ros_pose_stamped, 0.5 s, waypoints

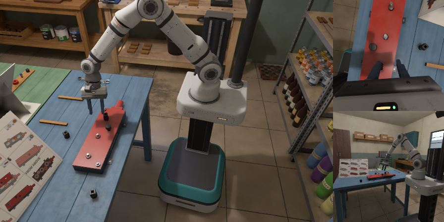R 332 -474 114, 30 9 -95, 38 -93 3, 44. Base. Camera 1042 67 898, -70 -19 -68, -27 96 1
pose: {position: {x: 0.3325, y: -0.4742, z: 0.1141}, orientation: {x: -0.968, y: -0.193, z: -0.160, w: 0.015}}
gripper: {position: 0.0437}
base: {forward: 0.0000, left: 0.0000, turn_left: 0.000}

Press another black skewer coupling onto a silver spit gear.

pose: {position: {x: 0.3863, y: -0.5505, z: 0.1035}, orientation: {x: -0.957, y: 0.060, z: -0.282, w: -0.046}}
base: {forward: 0.0002, left: 0.0000, turn_left: 0.000}
